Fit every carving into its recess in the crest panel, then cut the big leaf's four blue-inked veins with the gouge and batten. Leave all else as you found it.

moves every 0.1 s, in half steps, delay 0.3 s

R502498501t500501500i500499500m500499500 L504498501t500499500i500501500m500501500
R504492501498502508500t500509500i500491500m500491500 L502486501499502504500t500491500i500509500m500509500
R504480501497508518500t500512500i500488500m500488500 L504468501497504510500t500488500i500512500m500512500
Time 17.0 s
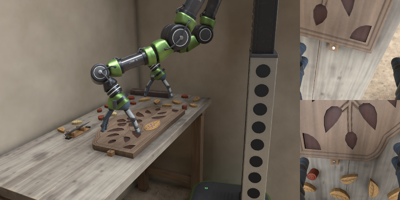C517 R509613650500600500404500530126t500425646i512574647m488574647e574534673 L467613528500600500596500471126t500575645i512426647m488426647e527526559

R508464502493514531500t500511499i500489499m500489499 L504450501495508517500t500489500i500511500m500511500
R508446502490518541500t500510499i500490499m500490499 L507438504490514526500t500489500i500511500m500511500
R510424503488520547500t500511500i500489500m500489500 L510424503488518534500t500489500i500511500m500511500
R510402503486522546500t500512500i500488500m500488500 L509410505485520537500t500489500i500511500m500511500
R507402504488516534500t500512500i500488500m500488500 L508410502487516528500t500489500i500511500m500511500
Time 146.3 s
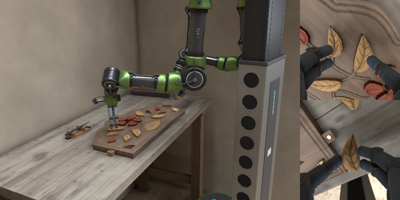C517 R531619659501600500580499559023t500480645i512520646m488521646e623567637 L453621577500600499481501598051t500534645i512466647m488466647e541568554

R367520426500534504500 L483494672502548500500
R382522434498530502500 L481502672502548500500
R403522445498524502500 L481510672502548500500
R437516466500516502500 L481516672502548500500
R468508481 L483522666502546500500
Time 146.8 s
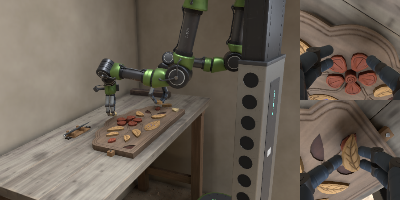C517 R506621646501600500591499541023t500480645i512520646m488521646e608567640 L449619606500600499510501600051t500534645i512466647m488466647e529566560

L487522646502540500500
L492522615502532500500
L497514573
L499506536
L501500514502504502500
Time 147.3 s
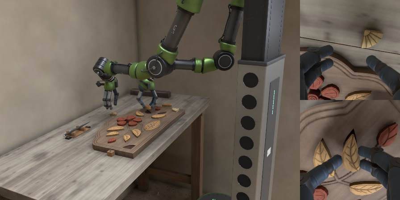C517 R493624638500600500595500531023t500480645i512520646m488521646e597566640 L444623642500600499543501590050t500534645i512466647m488467647e507555581

hold
hold
hold
hold
hold
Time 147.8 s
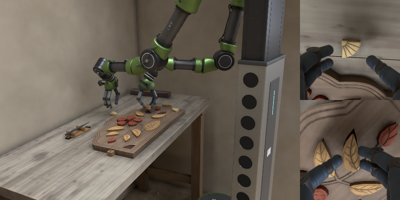C517 R493624638500600500595500531023t500480645i512520646m488521646e597566640 L444624649500600500548500587050t500534645i512466647m488467647e505552584

R502500502
L502498500
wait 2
R502508502500506500500i500492498m500495499 Lt500505500i500496500m500496500
R502516502500510500500 Li500495500m500495500
R502524502500510500500 Li500496500m500496500
R502526500
R502528500
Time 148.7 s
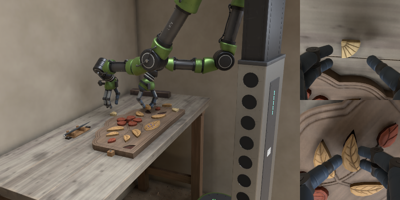C517 R493626639500600500596500528023t500480645i512520646m488521646e597566640 L444624649500600500549500587056t500537645i512464647m488464647e505552584

R502524500500502502500
R502518500
hold
hold
hold
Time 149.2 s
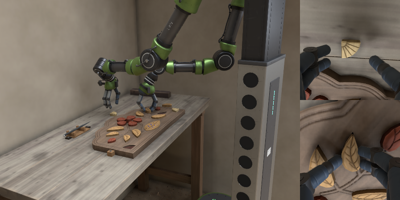C517 R493631639500600500597500525023t500480645i512520646m488521646e597566640 L444624649500600500549500587059t500539645i512462647m488462647e505552584

Rt500506498i500494498m500496499 L502536500500494500500t500496500i500504500m500504500
R502504500t500502500i500498500m500499500 L502570500500490500500t500488500i500512500m500512500
Rt500499500i500501500m500501500 L502580500500490498500t500488500i500512500m500512500
Rt500498500i500502500m500502500 L502562500t500499500i500501500m500501500
R504500500t500497500i500504500m500504500 L502536498500496500500t500496499i500504499m500504499
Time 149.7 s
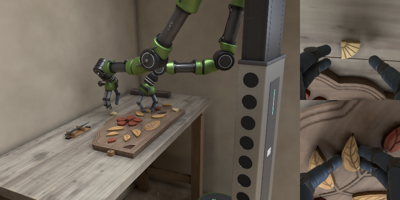C517 R493631639500600500597500525024t500480645i512520646m488521646e597566640 L444629649500600500547500588051t500534645i512466647m488466647e504551585

R504492500t500496500i500505500m500505500 Lt500497500i500504500m500504500
R504470500t500488500i500513500m500512500 Lt500498500i500503500m500503500
R506446503500496500500 Lt500496499i500504499m500504499
R522442526500480500500t500493500i500507500m500505500 Lt500492498i500506498m500506498
R543452554500460498500i500502500
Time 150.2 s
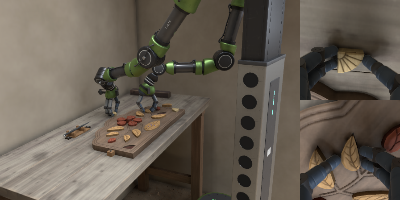C517 R493631639500600500597500525032t500475645i512524646m488525646e597566640 L444637649501600500544500590036t500527645i512474647m488474647e501549586

R564466585500438498500m500499501 L502488500t500492498i500506499m500506499
R578474603500422500500 L502476500
R585484615500412500500i500499500 L502456500
R589492618500408500500 L504442496
R589502620500406500500 L508438473500490500500
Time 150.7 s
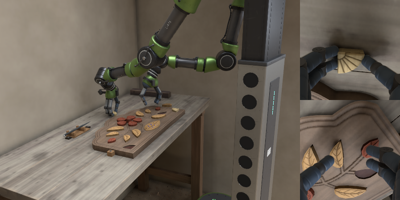C517 R501621650501600500586499551049t500467645i512533646m488532647e602567642 L444636649500600500544500590034t500526645i512475646m488475646e502550586

R587510619500408500500 L517442444500480500500
R578518607498416500500 L526446405500464500500
R566520588498430498500 L535452376500454500500
R545516556500454498500 L541458352500446500500
R527510530 L544466341500440500500
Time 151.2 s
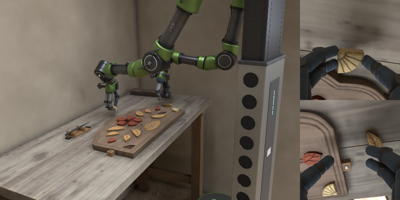C517 R517621672499600500545500589048t500467645i512532646m488532647e602566646 L445626644500600500538500592034t500526645i512475646m488475646e507554581

R511504511 L545472335500438500500
L545478333498438500500
L543484333498438500500
L543490333498438500500
L543496333498438500500
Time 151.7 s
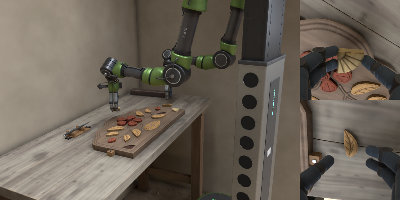C517 R524624681500600500521501598048t500467645i512532646m488532647e600566650 L453619615500600501501499600034t500526645i512475646m488475646e528565563

L545500333498438500500
L545506333498436500500
L545510333498436500500
L545514333498436500500
L545518333498438500500
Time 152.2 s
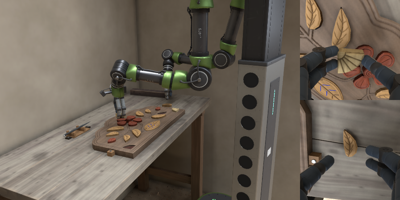C517 R524624681500600500521500598048t500467645i512532646m488532647e600566650 L461617582500600501460499592034t500526645i512475646m488475646e551568553

L543524333498438500500
L544528337498440500500
L539528354498446500500
L533528381498456498500
L521520420498470498500
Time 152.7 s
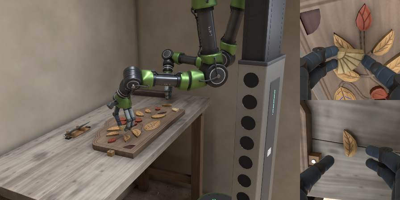C517 R524624681500600500521500598048t500467645i512532646m488532647e600566650 L470621546500600501422499563034t500526645i512475646m488475646e566565560

hold
hold
L503502494498498500500
hold
hold
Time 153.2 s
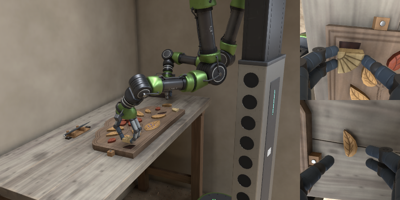C517 R524624681500600500521500598048t500467645i512532646m488532647e600566650 L474625531500600501411500546034t500526645i512475646m488475646e565565564

R502538500t500508501i500492501m500491500 L502508498498502500500
R502572500500502500500t500511501i500489501m500487500 L502518498
R504582500t500512500i500488500m500487499 L502526498498504502500
R504564500t500503499i500497499m500497499 L502528500498502502500
R504536500t500506498i500495498m500495498 L502528500
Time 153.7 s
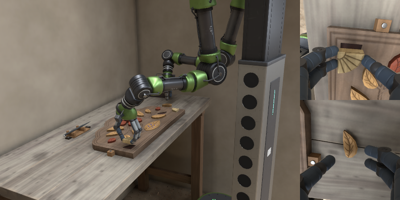C517 R524628681500600500521500598036t500473646i512526647m488525647e599565651 L474626531500600500411501546034t500526645i512475646m488475646e565565564

Rt500501500i500499500m500499500 L502524500
Rt500504500i500497500m500497500 L502516500
R502502500t500507498i500495499m500495499 L502510500
Rt500508497i500494498m500493498
hold
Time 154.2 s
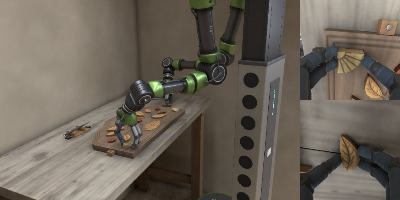C517 R524637681500600500522500598024t500478645i512520646m488520646e599565651 L474631530500600499412500547034t500526645i512475646m488475646e565565564

Rt500507498i500494498
Ri500494499
R502494498 Lt500497499i500503499m500503499
R500486498 Lt500501500i500501500m500501500
R500468498 L502506500t500501500i500498500m500498500
R500450498 Lt500503500i500497500m500497500
R499436492502488502500 L502504498t500504500i500495500m500495500
